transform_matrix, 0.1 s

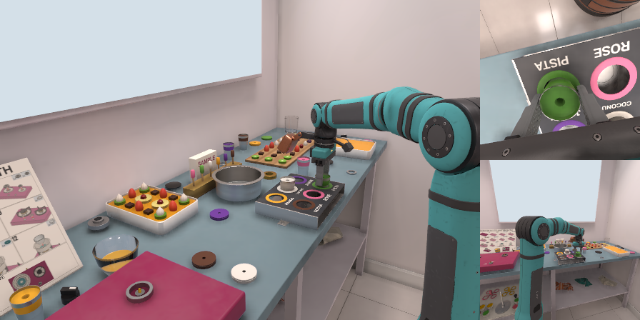R 578 -332 68, 0 0 -100, -26 97 0, 51. Base. Camera -16 603 524, 69 -64 -33, -68 -73 -2
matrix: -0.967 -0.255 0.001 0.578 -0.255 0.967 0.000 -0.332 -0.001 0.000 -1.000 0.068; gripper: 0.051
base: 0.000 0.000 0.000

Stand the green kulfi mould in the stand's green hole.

matrix: -0.967 -0.256 -0.001 0.577 -0.256 0.967 0.002 -0.332 0.000 0.002 -1.000 0.068; gripper: 0.064
